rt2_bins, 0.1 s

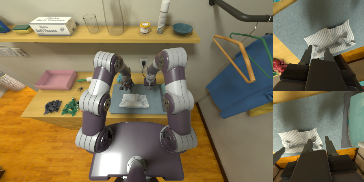R 474 -107 1047, 0 0 -100, 0 -100 0, 44. L 464 71 1028, -8 -3 -100, -58 -81 7, 44. Base. Head 0 57. Camera 14 0 1725, 54 0 -84, 0 -100 0

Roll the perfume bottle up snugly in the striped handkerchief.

0 129 131 127 128 128 128 135 131 130 129 128 127 141 136 128 128 128 128 128
